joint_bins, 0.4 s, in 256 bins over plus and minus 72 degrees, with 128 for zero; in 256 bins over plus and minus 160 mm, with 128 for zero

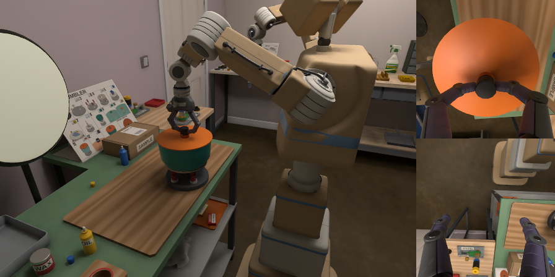R joints -23 137 37 121 -68 38 63, 317 -351 1156, 0 0 -100, 0 100 0, 126, tips 0 -74 146, 0 74 147. L joints 122 5 -129 81 -59 37 -18, 447 147 1072, 0 0 -100, 100 -6 0, 28, tips 0 23 129, 0 -22 130. Torso joints 576. Base. Camera 4 937 1495, 36 -82 -45, -92 -40 -1

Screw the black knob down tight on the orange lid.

128 128 128 128 128 128 128 255 128 128 128 128 128 128 129 128 126 129 130 128 45 27 128 128 128 128 128 128 128 128 128 128
